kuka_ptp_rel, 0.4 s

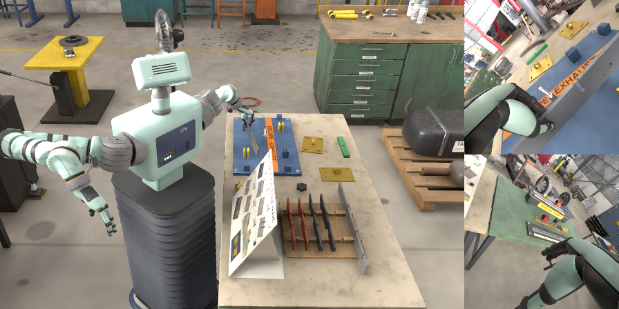R joints 93 147 -72 135 134 -75 33, 255 -428 355, 0 0 -100, 100 0 0, 81, tips 13 -10 103, 18 89 104, 3 90 105. L joints -57 4 75 128 94 -84 14, -51 566 109, 2 -1 -100, -66 -75 -1, 0, tips 13 -33 105, 16 -46 105, 4 -46 105. Torso joints 318. Base. Camera 1072 -806 1151, -55 61 -57, 74 67 0

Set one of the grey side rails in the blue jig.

R: PTP_REL {A1 -0.01, A2 -0.03, A3 -0.14, A4 0.06, A5 -0.17, A6 0.13, A7 0.00}
L: PTP_REL {A1 2.19, A2 -0.15, A3 2.51, A4 -2.30, A5 6.14, A6 -4.26, A7 -7.75}
L: GRIP(0.0)
